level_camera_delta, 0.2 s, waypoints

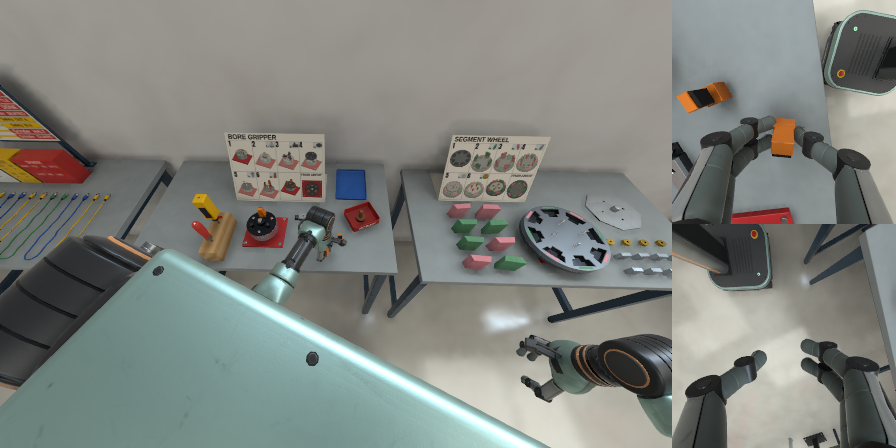R 438 609 13, -1 100 1, 43 0 90, 37, tips 0 -28 145, 12 26 147, -12 26 147. L -45 785 394, 1 100 4, -32 4 -95, 17, tips 0 17 145, 12 -17 146, -12 -17 146. Base. Camera 830, 0 83 56, 100 0 0

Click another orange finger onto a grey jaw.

R499500500500500500499t500501500i500499500m500500500 L455482516500486500486t500486494i500510496m500511496 B500500500
